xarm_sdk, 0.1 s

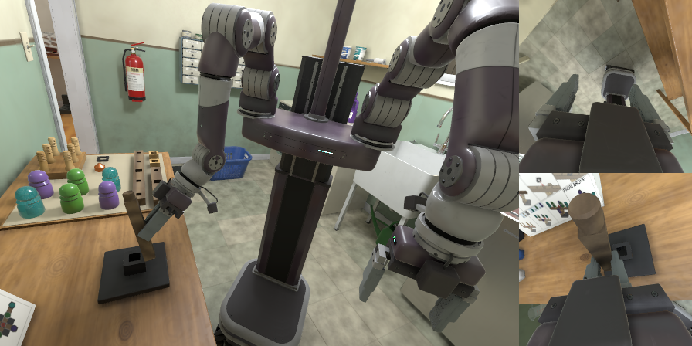R 499 -258 943, 59 -34 -73, -69 -68 -24, 23. L 515 252 1038, 0 0 -100, 0 -100 0, 94. Base. Camera 831 86 1351, -86 -25 -45, -35 92 15
right.set_servo_cartesian([499.0, -257.7, 943.4, -161.9, -39.6, -57.1])
right.set_gripper_position(207)
left.set_servo_cartesian([514.9, 251.6, 1038.4, 180.0, 0.1, 0.0])
left.set_gripper_position(850)
base.move(0.0, 0.0, 0.0)

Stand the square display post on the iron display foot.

right.set_servo_cartesian([498.3, -266.2, 938.7, -169.7, -47.0, -52.1])
right.set_gripper_position(1)
left.set_servo_cartesian([514.8, 251.4, 1038.5, 180.1, 0.1, 0.0])
